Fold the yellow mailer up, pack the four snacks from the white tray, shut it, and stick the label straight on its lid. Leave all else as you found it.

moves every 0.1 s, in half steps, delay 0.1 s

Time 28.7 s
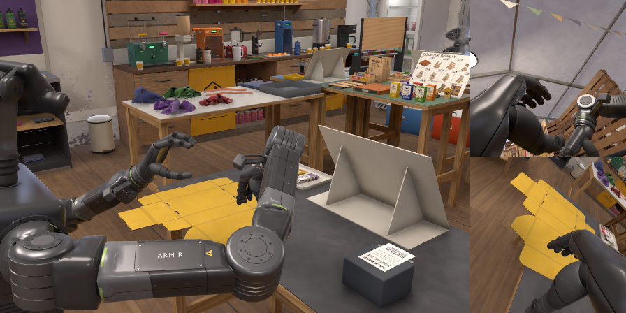C519 R507618493498600503452496588096t515490624i521602625m504605625r487605622l472603603e504599403 L467587494592504460495600497060t515491625i521416625m504416625r488415621l472413609e363648546

L460526391529564530500e526462521
L461548405535556541500e528460522
L467564429539544552500e530458522
L472574454542530559500e529454520
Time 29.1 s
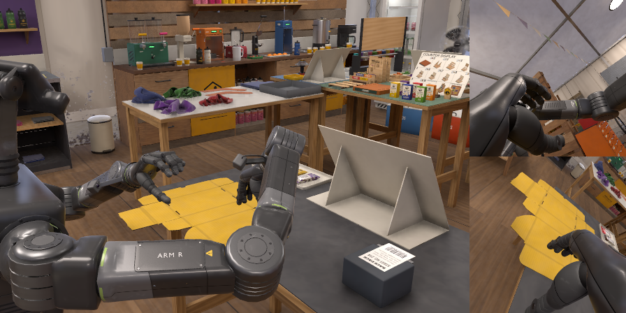C519 R507618493498600503452496588096t515490624i521602625m504605625r487605622l472603603e504599403 L458596472563535430476594525060t515491625i521416625m504416625r488415621l472413609e368640551

L478580477543514563500e527450519
L485578501543498565500e525448519
R498498500 L491574525543484563500e523448517
L498564544542472559500e521446516
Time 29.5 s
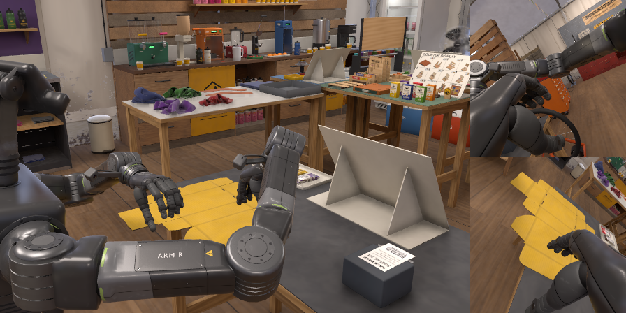C519 R507618493498600503452496588096t515490624i521602625m504605625r487605622l472603603e504599403 L454614469532576443442563551060t515491625i521416625m504416625r488415621l472413609e373631555

L501554559537460554500e520448514
L505540570534450545500e516450511
L506526574532444537500e515452509
L505512578527440528500e513452509
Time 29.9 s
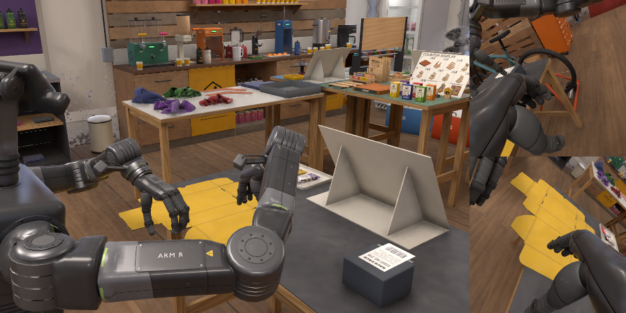C519 R507618493498600503452496588096t515490624i521602625m504605625r487605622l472603603e504599403 L454626483513595472411524540060t515491625i521416625m504416625r488415621l472413609e377620558

L504504576523440521500e511458508
L504494574520442514500
L501488567517446509500
L499484559515452505500
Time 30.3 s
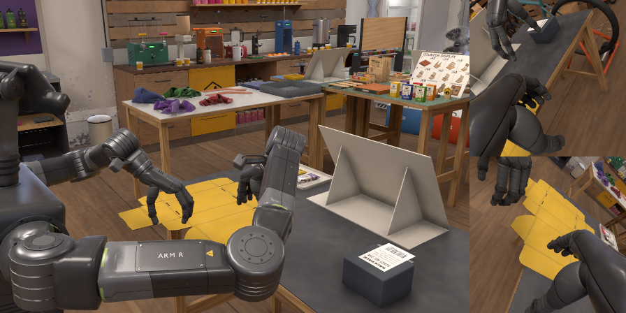C519 R507618493498600503452496588096t515490624i521602625m504605625r487605622l472603603e504599403 L455627500507599491400507501060t515491625i521416625m504416625r488415621l472413609e379612560

L499482551512458500500
L498484540511466498500
L498486530506474499500
L497488518504484499500
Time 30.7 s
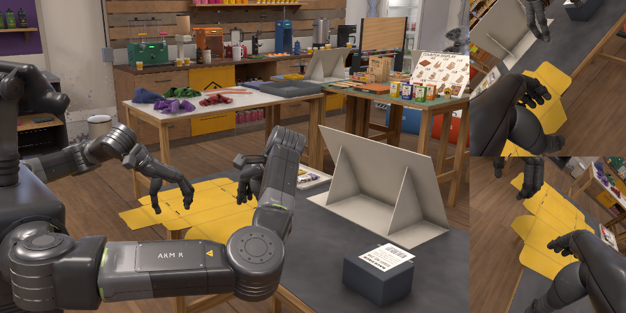C519 R507618493498600503452496588096t515490624i521602625m504605625r487605622l472603603e504599403 L455624510508600501404508473060t515491625i521416625m504416625r488415621l472413609e380606560

L496494509502492498500
L497498504
hold
L498498498
hold
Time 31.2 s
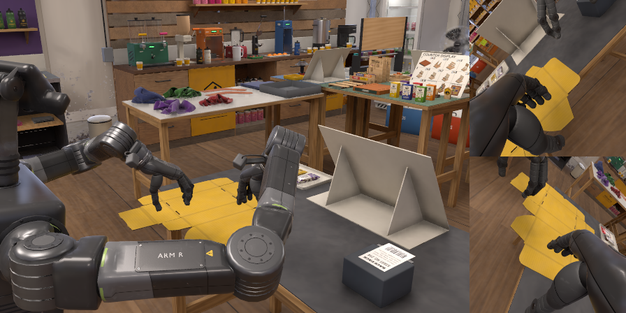C519 R507618493498600503452496588096t515490624i521602625m504605625r487605622l472603603e504599403 L455623512508600502406509468060t515491625i521416625m504416625r488415621l472413609e380605560

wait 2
B500501499
B500505497
B500511492
B500518487
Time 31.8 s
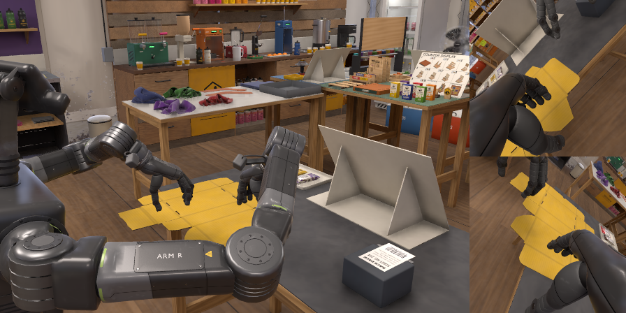C519 R507618493498600503452496588096t515490624i521602625m504605625r487605622l472603603e504599403 L455623513508600503405509469060t515491625i521416625m504416625r488415621l472413609e380605561

B501525483
L495498503 B501532479
B501538474
B501543470
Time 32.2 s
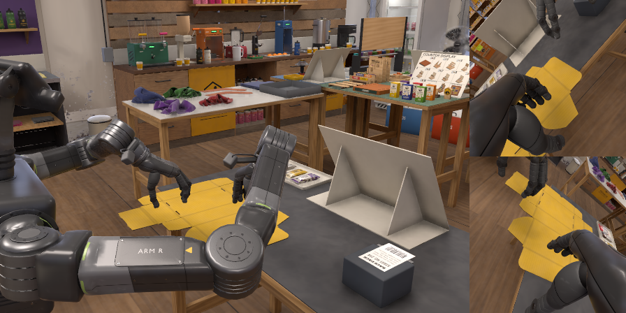C519 R503618495498600503458496590096t515490624i521602625m504605625r487605622l472603603e496599406 L452623518508600502404509474060t515491625i521416625m504416625r488415621l472413609e380605569

B502548467
B502553464
B503557461
B503561458
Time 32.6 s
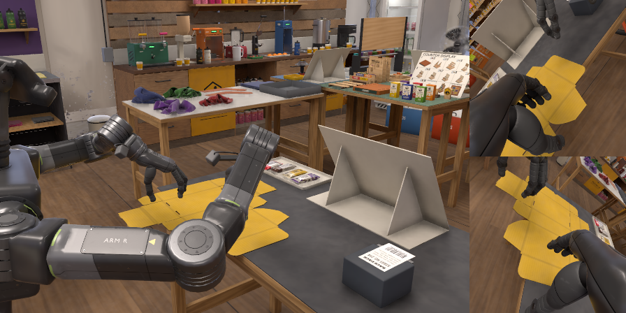C519 R497618499498600503467496594096t515490624i521602625m504605625r487605622l472603603e480599411 L448623527509600501402509485060t515491625i521416625m504416625r488415621l472413609e382605585

B503564456
B503567454
B504570452
B504571451
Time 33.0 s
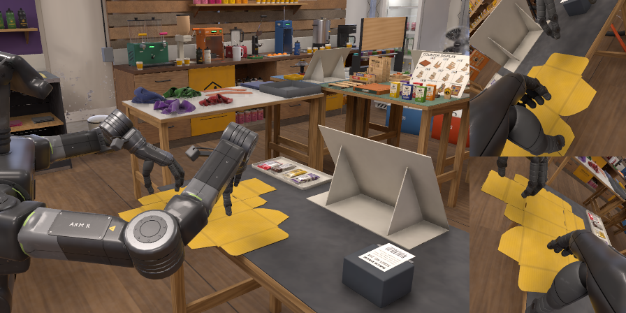C519 R489618506499600504481496598096t515490624i521602625m504605625r487605622l472603603e461599420 L445623540509600500400509498060t515491625i521416625m504416625r488415621l472413609e387605606

B504571451
B504571451
B504570452
B504569453
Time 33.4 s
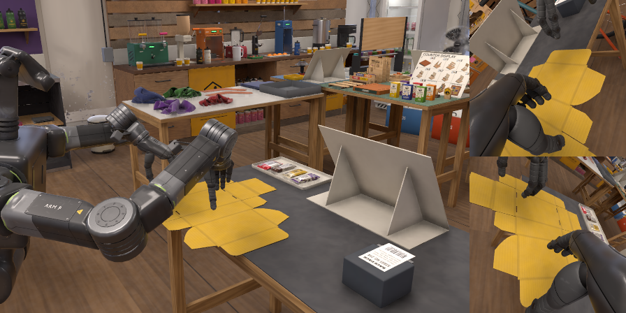C519 R481618515499600504496496600096t515490624i521602625m504605625r487605622l472603603e441599434 L443623555509600499401509513060t515491625i521416625m504416625r488415621l472413609e396605629

B503567454
B503565455
B503562457
B503557460
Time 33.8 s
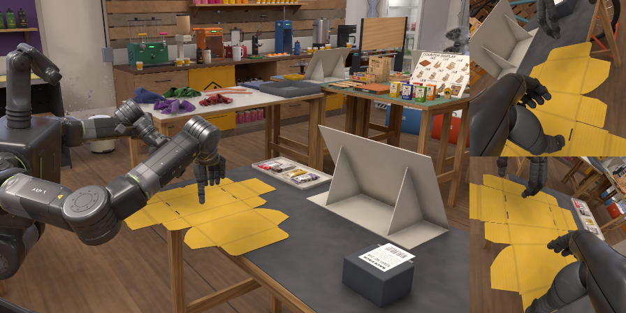C519 R475618524500600504510496599096t515490624i521602625m504605625r487605622l472603603e424599449 L443623569508600497404509527060t515491625i521416625m504416625r488415621l472413609e407605649

B502553463
B502549466
B502544470
B501539474
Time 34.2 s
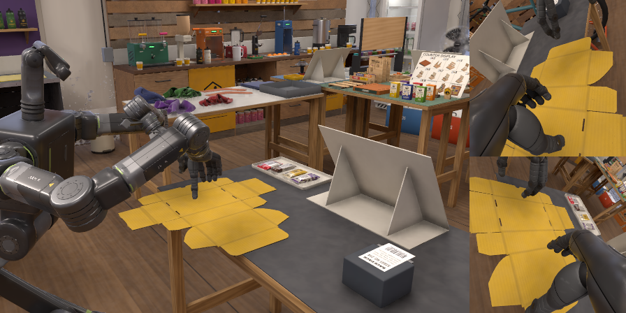C519 R472618531500600503521497598096t515490624i521602625m504605625r487605622l472603603e412599463 L445623580508600496408509538060t515491625i521416625m504416625r488415621l472413609e418605663

B501533478
B501526482
B500519486
B500512491
